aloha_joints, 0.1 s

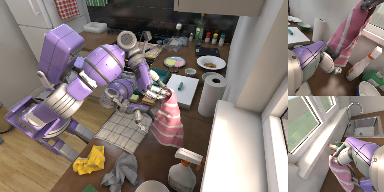R joints 156 7 -88 58 -117 107 -32, 657 -71 382, 76 16 -63, 3 -98 -21, 0, tips 16 42 124, 22 52 126, 4 46 125, -13 46 122. L joints 113 10 -68 104 22 -102 139, 600 -86 184, 60 -55 -58, -67 -74 0, 33, tips 15 -23 124, 21 -71 126, 4 -71 125, -13 -71 121. Torso joints 369. Base. Camera 723 -506 754, -24 71 -66, 96 29 -5
[1.975, 0.171, -1.192, 1.816, 0.389, -1.781, 2.423, 0.35, 0.015, -0.023, 0.124, 0.021, -0.071, 0.126, 0.004, -0.071, 0.125, -0.013, -0.071, 0.121, 2.715, 0.121, -1.528, 1.006, -2.041, 1.865, -0.563, 0.00, 0.016, 0.042, 0.124, 0.022, 0.052, 0.126, 0.004, 0.046, 0.125, -0.013, 0.046, 0.122, 0.369, 0.000, 0.000, 0.000]

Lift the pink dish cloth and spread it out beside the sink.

[1.979, 0.165, -1.195, 1.801, 0.388, -1.771, 2.422, 0.35, 0.015, -0.023, 0.124, 0.021, -0.071, 0.126, 0.004, -0.071, 0.126, -0.013, -0.071, 0.121, 2.718, 0.120, -1.527, 1.003, -2.041, 1.866, -0.565, 0.00, 0.020, 0.079, 0.103, 0.018, 0.026, 0.113, 0.005, 0.036, 0.119, -0.013, 0.047, 0.122, 0.368, 0.000, 0.000, 0.000]
